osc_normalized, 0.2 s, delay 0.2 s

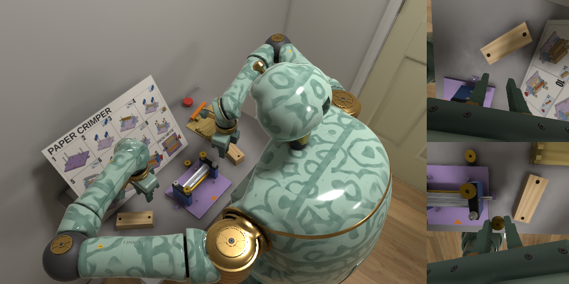R 348 -105 114, 1 0 -100, 25 -97 0, 23. L 436 182 117, 0 0 -100, 100 0 0, 33. Base. Camera -37 448 996, 39 -50 -78, -78 -62 1

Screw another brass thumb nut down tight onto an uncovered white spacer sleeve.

[0.007, 0.085, 0.032, -0.003, 0.001, 0.574, 0.79, 0.000, 0.000, 0.000, 0.000, 0.000, 0.000, 0.40, 0.000, 0.000, 0.000]
